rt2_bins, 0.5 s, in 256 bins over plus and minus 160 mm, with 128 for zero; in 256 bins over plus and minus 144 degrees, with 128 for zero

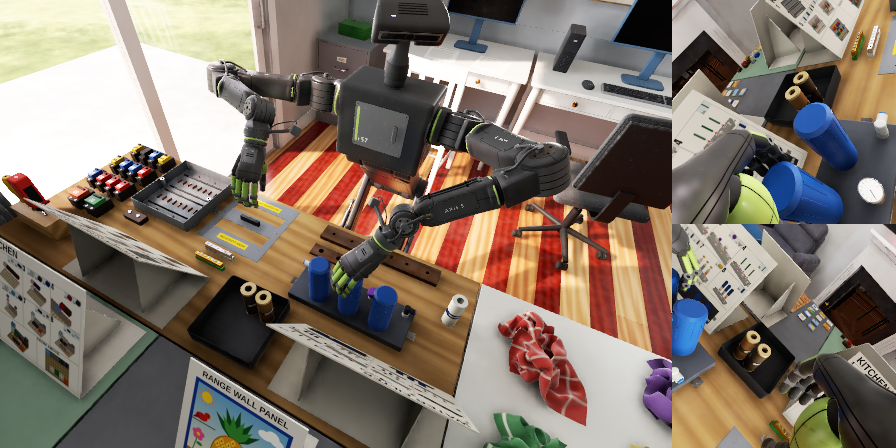R 430 -211 268, 0 -1 -100, 96 26 0, 52, tips 15 13 124, 21 80 126, 4 81 125, -12 81 122, -28 83 109. L 486 113 168, 0 0 -100, -78 63 0, 67, tips 15 -6 124, 22 -88 125, 4 -88 126, -13 -88 122, -28 -90 109. Base. Camera 964 272 891, -63 -28 -72, -46 89 5

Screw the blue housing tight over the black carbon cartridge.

0 128 129 128 128 128 128 117 128 128 128 128 128 128 128 128 128 128 128 128 128 128 128 130 128 128 128 128 166 78 128 128 128 128 128 128 128 128 128 128 128 128 128 128 128 128 128 128
